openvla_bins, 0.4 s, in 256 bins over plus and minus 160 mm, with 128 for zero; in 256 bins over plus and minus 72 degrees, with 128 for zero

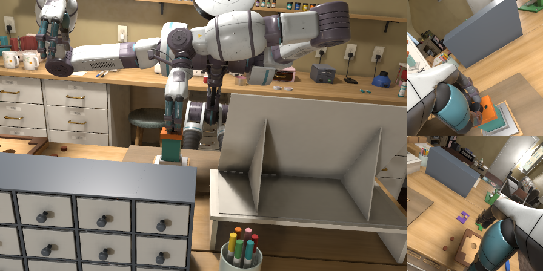R -477 -283 1130, -7 91 40, -3 40 -92, 119, tips 21 -13 152, 30 130 154, 6 130 155. L -93 -35 1054, -7 91 40, -8 -41 91, 14, tips 22 -42 152, 33 -79 154, 8 -74 153. Base. Camera 554, 8 -91 -40

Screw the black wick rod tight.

128 128 128 128 128 128 255 128 128 128 128 128 128 128 128 128 129 129 127 122 192 157 0 128 128 128 128 128 128 128 128 128 128 128 128
